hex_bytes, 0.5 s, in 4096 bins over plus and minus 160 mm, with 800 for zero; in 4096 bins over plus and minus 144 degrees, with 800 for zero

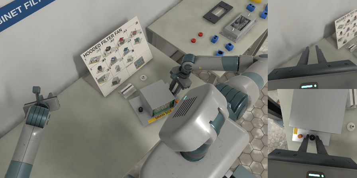R 213 1241 741, -22 97 -12, -48 0 88, 30. L -403 968 561, -22 67 71, 95 0 30, 30. Camera 1273, -1 85 53, 100 1 0

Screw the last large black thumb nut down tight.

8077F682881B752750C408018027FF800800800C40
